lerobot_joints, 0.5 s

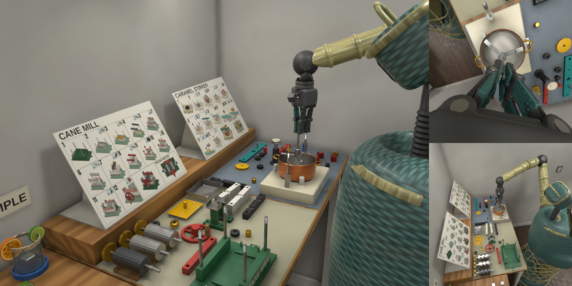R joints 161 39 31 118 -45 -71 141, 585 -232 229, -1 0 -100, 99 -13 -1, 7. Torso joints 511. Base. Camera -284 712 632, 79 -51 -34, -55 -83 -3
{"j1.pos": 161.2, "j2.pos": 38.7, "j3.pos": 31.2, "j4.pos": 118.4, "j5.pos": -45.1, "j6.pos": -71.4, "j7.pos": 140.9, "grip.pos": 6, "t1.pos": 510.6, "forward.pos": 0.0, "left.pos": 0.0, "turn_left.pos": 0.0}

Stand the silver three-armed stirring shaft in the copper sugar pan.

{"j1.pos": 158.3, "j2.pos": 38.6, "j3.pos": 28.9, "j4.pos": 121.9, "j5.pos": -49.4, "j6.pos": -65.2, "j7.pos": 144.2, "grip.pos": 0, "t1.pos": 511.2, "forward.pos": 0.1, "left.pos": 0.0, "turn_left.pos": 0.0}
